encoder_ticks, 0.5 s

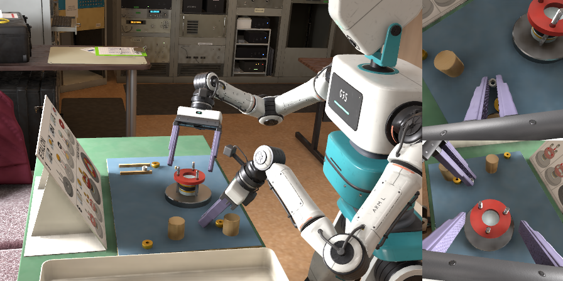R joints 37 40 -23 103 -102 87 -35, 507 -162 107, 21 59 -78, 94 -34 0, 108. L joints 36 22 -55 116 -157 86 37, 481 16 29, 52 -27 -81, -46 -89 0, 15. Torso joints 357. Base. Camera 690 1236 766, -16 -91 -38, -99 14 7
2466,2506,1781,3216,887,3035,1647,108,2455,2294,1418,3368,260,3025,2469,15,357,0,0,2048

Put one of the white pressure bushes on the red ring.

2384,2651,1920,3262,919,3032,1752,108,2454,2294,1418,3368,260,3024,2469,8,357,0,0,2048
